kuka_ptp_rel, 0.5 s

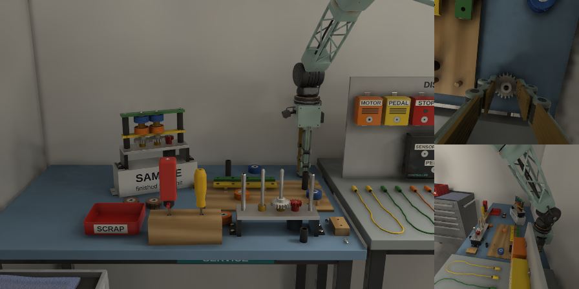R joints 12 72 67 0 42 -73, 984 -203 5, 0 0 -100, 87 -49 0, 42. Torso joints 328. Camera -236 840 563, 84 -47 -29, -49 -87 0

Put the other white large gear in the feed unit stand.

PTP_REL {A1 0.00, A2 0.03, A3 -0.05, A4 0.00, A5 0.04, A6 0.00}
GRIP(12.5)
